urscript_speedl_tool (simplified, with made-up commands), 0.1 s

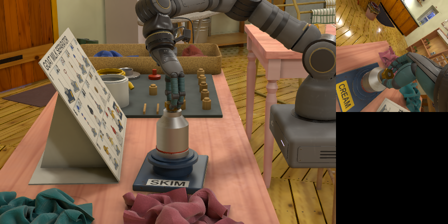R 10 350 1155, -1 100 1, 31 1 -95, 28, tips 13 16 104, 18 56 105, 3 58 104. Base. Camera 1343, 0 31 95, 100 0 0

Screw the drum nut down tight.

speedl(in_tool([-0.010, 0.008, 0.003, -0.06, -0.07, 2.08]), a=5)
rq_move(213)
set_thumb([0.000, 0.000, 0.000])
set_index([0.000, 0.000, 0.000])
set_middle([0.000, 0.000, 0.000])
set_base([0.000, 0.000, 0.00])
